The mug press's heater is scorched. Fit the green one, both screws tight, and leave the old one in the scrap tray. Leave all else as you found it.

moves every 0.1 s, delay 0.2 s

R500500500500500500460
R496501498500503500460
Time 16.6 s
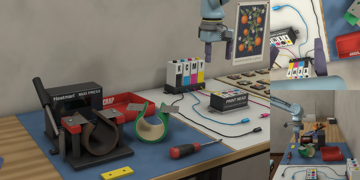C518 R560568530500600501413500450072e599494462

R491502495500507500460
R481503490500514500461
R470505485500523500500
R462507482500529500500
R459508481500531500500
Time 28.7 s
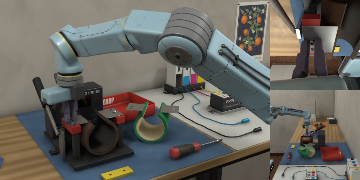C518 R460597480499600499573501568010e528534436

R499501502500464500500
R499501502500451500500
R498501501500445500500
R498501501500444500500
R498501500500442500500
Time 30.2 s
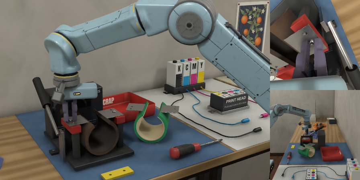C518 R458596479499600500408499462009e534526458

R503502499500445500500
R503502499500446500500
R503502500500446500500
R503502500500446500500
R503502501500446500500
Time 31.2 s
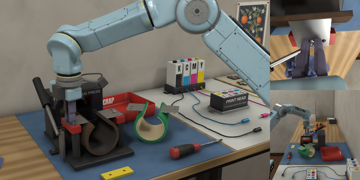C518 R460596478499600501578501437009e539525471

R501502503499448499500
R501502503500448499500
R500502503500449500500
R500502503500449500500
R500502502499456499500
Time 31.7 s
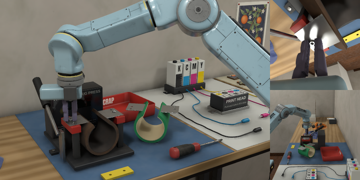C518 R460596479499600501595501532009e540527478

R500502502500465499500
R500502501500479500500e500505508
hold
hold
hold
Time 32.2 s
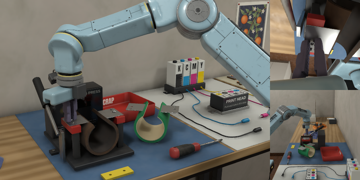C518 R460596480499600500558501582009e540529482

R501501502500501499510
R502500503500503499508
R502498502500513499500
R502496499500525499500
R502497497500537500500
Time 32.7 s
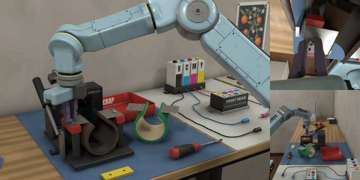C518 R460596481499600500561501579018e540529482

R502499497500547500500
R501500497500550500500
R500500496500552500500
R500499496500553500500
R499500496501553500500
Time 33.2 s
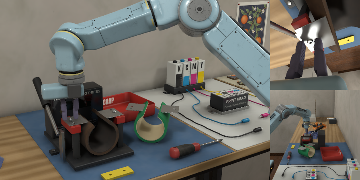C518 R461595480499600499599501513018e540526477

R499501497501551500500
R498500497500551500500
R498500498500552500500
R497500498500552500500
R496499498500554500500
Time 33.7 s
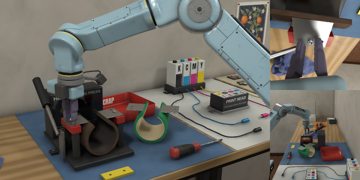C518 R460595478499600500565501424018e539524469

R496500499500554500500
R497501500500554500500
R497500502500553500500
R496500502500553500500
R497500502500554499500
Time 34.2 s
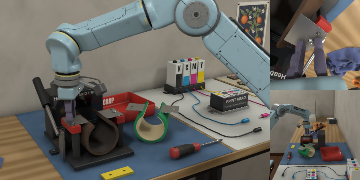C518 R458595477499600500468500405018e537525463

R498500502500555499500
R498500504500557500500
R499501504500558500500
R500500504500557500500
R501500503500557500500
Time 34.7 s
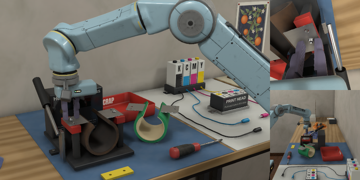C518 R457595479499600500402500481018e533527456

R502500503500557500500
R502501504500556500500
R502500503500556500500
R503500502500556500500
R504500501500557500500
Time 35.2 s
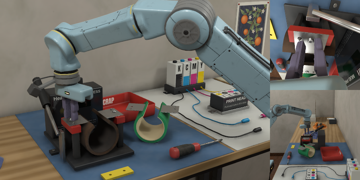C518 R458595481500600500437500578018e531529449

R504500501500557500500
R504501500501557500500
R504503498501555500500
R503504498500546500500
R502503499500533500500e494508486
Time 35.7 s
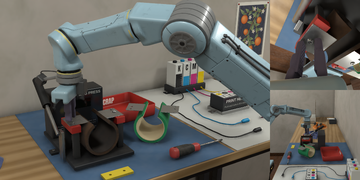C518 R460596481500600500539500592018e529531440

R500502499500519500500
R498502498500507500482e496507491
R499501499
hold
hold
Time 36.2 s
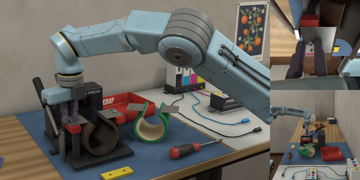C518 R460597480500600500574500567014e527535435

R501500501500498500500
R500500501500488500500
R500500502500476500500
R499500502500462500500
R499500502500450500500
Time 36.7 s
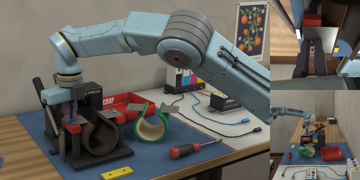C518 R460597480500600500565501576009e528534437

R498500502500443500500
R498500501500443500500
R498500501500443500500
R498500500500442500500
R499500500500443500500
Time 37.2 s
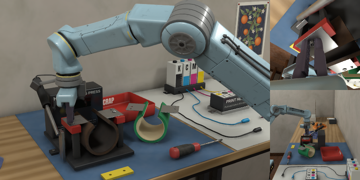C518 R458597480500600500474500597009e530529446

R499501499500444500500
R499501499500444500500
R500501499501443500500
R500501498501444500500
R501501498500444499500
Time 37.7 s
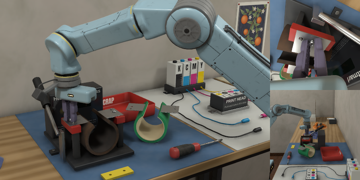C518 R458597479499600500402499522009e533527454

R501501498500443500500
R502501499500443500500
R502501499500444500500
R502501499500445500500
R503501500500447500500
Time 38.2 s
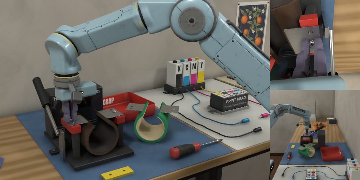C518 R458597478499600500435499424009e536525461

R503501500500446500500
R503501501500446500500
R503501501500446500500
R503501501500446500500
R503501502500447500500
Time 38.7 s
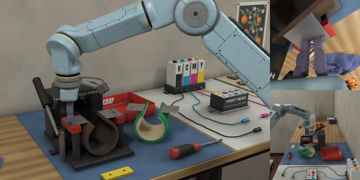C518 R459596478499600500532500405009e538525468

R502501502500447500500
R502501503500448500500
R501501503500449500500
R501501503500448500500
R501501503500449500500
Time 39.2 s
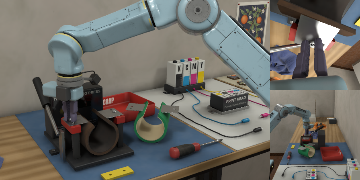C518 R460596479499600500597501477009e539526475

R500501503500449499500
R500501503500449499500
R500501502500458500500
R500501502500469500500
R500501501500482499500
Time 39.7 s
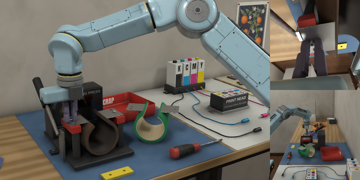C518 R460596480499600500575500566009e540528481

hold
R501501501
R501501501500500500500
hold
hold
R501500502500501499510
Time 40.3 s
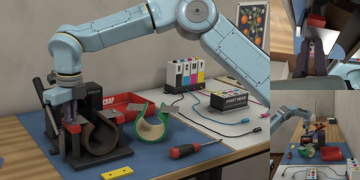C518 R459596480499600500558500582009e539529482

R502498503500503499508
R502496501500513500500
R502495499500525500500
R502497497500537500500
R502499497500547500500
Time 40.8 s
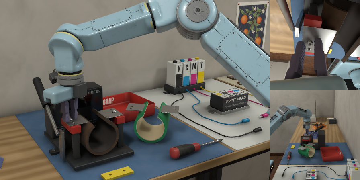C518 R460595481500600500568500573018e540528481

R501500496500551500500
R501500496500552500500
R500500496500551500500
R499500497501552500500
R498500497500552500500
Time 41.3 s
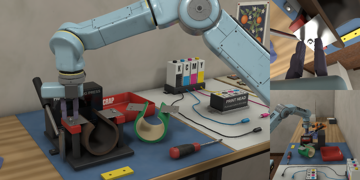C518 R461595479499600499600501492018e540525475

R498500497500552500500
R498500498500552500500
R497500498500553500500
R496499499500553500500
R496500499500554499500
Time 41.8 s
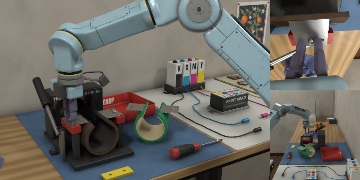C518 R460595477499600500548500412018e539524468

R497501499500554499500
R496500501500554500500
R496500502500553500500
R497500503500555500500e494504484
R498500503500556500500
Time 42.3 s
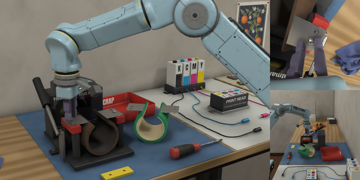C518 R458595477499600500449499414018e536525461

R498500503500557500500
R499501504500557499500
R500500503500557499500
R501500503500558500500
R502500504500556500500
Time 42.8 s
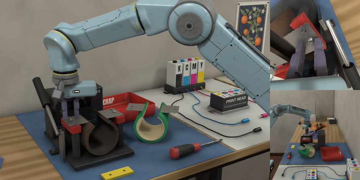C518 R457595479500600500400500503018e533528453

R502500504500556500500
R503500503500556500500
R504500502500556500500
R504501501500556500500
R503501500500557500500
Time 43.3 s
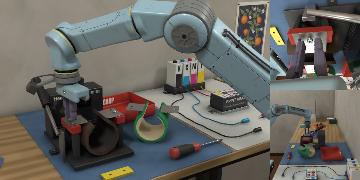C518 R458595481500600500456500590018e531529447

R503501499501557500500
R504503499501556500500
R503504498500546500500
R502503499500533500500
R500503499500518500500
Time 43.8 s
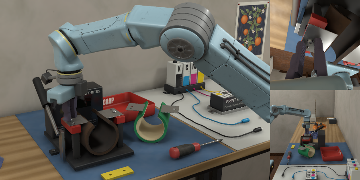C518 R460596481500600500556500583018e528533438

R499502498500506500482
R499500499
hold
R501500501500500500500
R501500501500499500500
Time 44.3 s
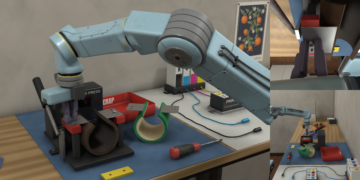C518 R460597480500600500574500568010e527534436

R500500501500489500500
R500500502500476500500
R499500502500462500500
R499500502500449500500
R498500502500444500500
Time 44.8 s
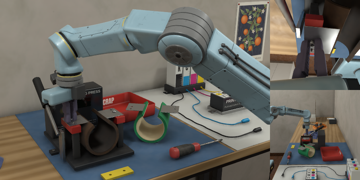C518 R459597480500600500555500584009e529533439

R498500501500443500500
R498500501500442500500
R498500500500442500500
R498500500500442500500
R499500499500444500500
